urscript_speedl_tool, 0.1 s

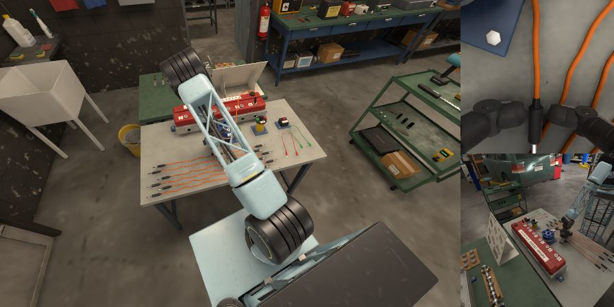R -95 966 715, 10 99 -6, 57 -11 -81, 21, tips 0 -23 157, 30 125 157, 0 21 160, -30 125 157. Base. Camera 975, 0 81 59, 100 0 0

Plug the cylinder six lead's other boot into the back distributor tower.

speedl(in_tool([-0.001, -0.002, 0.015, 0.00, 0.00, 0.00]), a=5)
rq_move(220)
set_thumb([0.000, 0.000, 0.000])
set_index([0.000, 0.000, 0.000])
set_middle([0.000, 0.000, 0.000])
set_ring([0.000, 0.000, 0.000])
set_base([0.000, 0.000, 0.00])
